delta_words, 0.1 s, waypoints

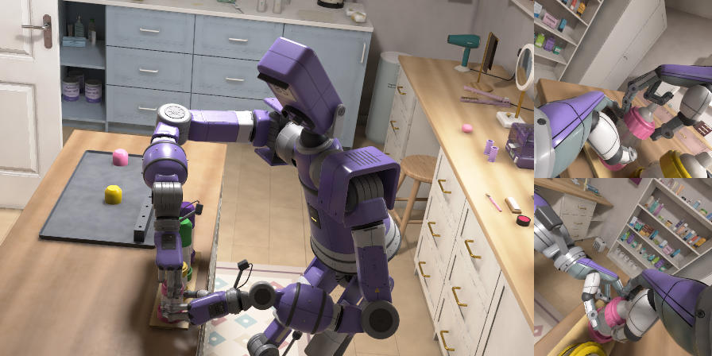R -127 1054 1424, -1 100 1, 18 1 -98, 47, tips 14 16 124, 24 78 125, 7 77 125, -10 40 60. L -122 1098 1421, -82 31 49, 51 0 86, 49, tips 16 -14 124, 24 -78 125, 6 -78 125, -10 -43 56. Base. Camera 1155, 5 46 89, 99 -10 0

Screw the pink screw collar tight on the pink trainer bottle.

R right 2 cw 38 close 14t503521496i499488498m500490497r500500498 L right 1 near 1 tipaway 0 close 14t503463489i497519496m499518494r500500500 B500500500
